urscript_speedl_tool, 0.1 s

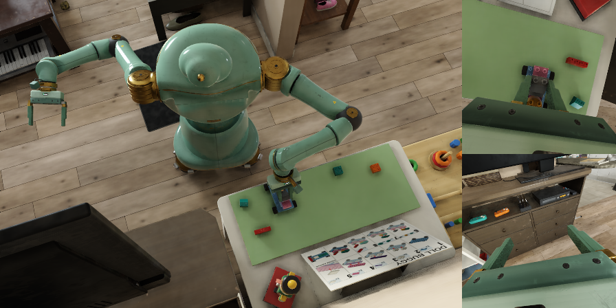R -722 1480 682, -2 36 -93, -99 -10 -1, 110. L 188 1523 400, 13 92 -37, -95 1 -32, 31. Base. Camera 1635, -1 94 35, 100 1 0

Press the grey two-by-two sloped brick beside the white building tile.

speedl(in_tool([0.000, 0.000, 0.000, 0.00, 0.00, 0.00]), a=5) # right
rq_move(0) # right
speedl(in_tool([0.000, 0.000, 0.000, 0.00, 0.00, 0.00]), a=5) # left
rq_move(255) # left
set_base([0.000, 0.000, 0.00])
